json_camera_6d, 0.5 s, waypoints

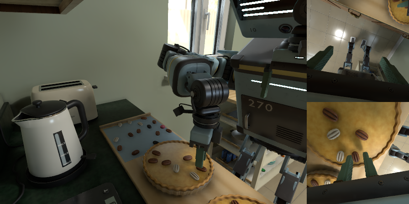R 139 168 503, 1 93 38, 47 -34 81, 25. L 354 -8 445, 1 93 37, -63 -28 72, 110. Base. Camera 413, -1 -93 -37
{"right": {"position": [0.139, 0.168, 0.503], "rotation": [-0.881, -0.170, 0.442, 0.473, -0.337, 0.814], "gripper": 0.025}, "left": {"position": [0.354, -0.008, 0.445], "rotation": [-0.777, 0.240, -0.581, -0.629, -0.282, 0.724], "gripper": 0.110}, "base": [0.000, 0.000, 0.000]}

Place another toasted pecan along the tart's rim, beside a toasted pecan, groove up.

{"right": {"position": [0.085, 0.101, 0.678], "rotation": [-0.701, -0.263, 0.662, 0.713, -0.274, 0.646], "gripper": 0.025}, "left": {"position": [0.354, -0.008, 0.445], "rotation": [-0.777, 0.240, -0.582, -0.629, -0.282, 0.725], "gripper": 0.110}, "base": [0.000, 0.000, 0.000]}
